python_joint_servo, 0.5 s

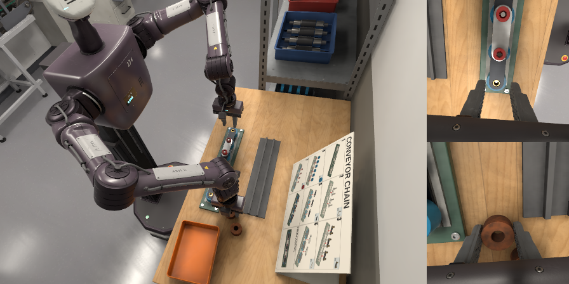R joints 95 34 -123 82 -60 8 48, 535 -227 17, 1 0 -100, 100 1 1, 41. L joints 109 27 -115 106 -70 11 78, 449 96 132, 0 0 -100, -100 -1 0, 34. Torso joints 799. Base. Camera 692 -545 944, -28 53 -80, 94 31 -12
right.servo_j([1.652, 0.595, -2.147, 1.426, -1.047, 0.131, 0.840])
right.gripper.move(0.041)
left.servo_j([1.896, 0.473, -2.009, 1.856, -1.219, 0.195, 1.360])
left.gripper.move(0.034)
torso.move(0.799)
base.move(0.000, 0.000, 0.000)

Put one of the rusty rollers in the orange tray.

right.servo_j([1.736, 0.653, -2.150, 1.507, -1.094, 0.152, 0.846])
right.gripper.move(0.031)
left.servo_j([1.895, 0.472, -2.009, 1.858, -1.218, 0.193, 1.362])
torso.move(0.800)
